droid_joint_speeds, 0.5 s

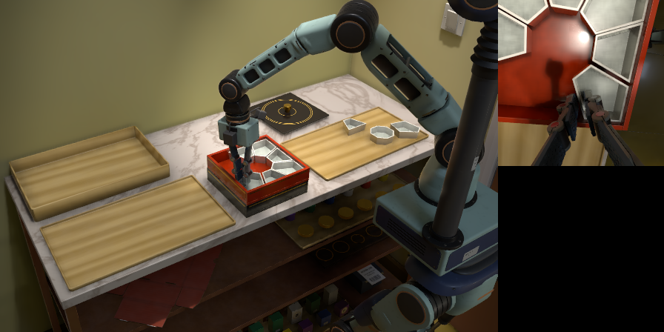R joints -42 42 -7 89 6 54 99, 452 325 906, -7 -4 -100, -91 -40 8, 13. Torso joints 370. Base. Camera -617 995 1830, 69 -44 -58, -54 -84 1

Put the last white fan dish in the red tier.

[0.10, -0.17, -0.01, 0.04, -0.03, 0.14, -0.18, 0.91, 0.000, 0.000, 0.000, 0.000]
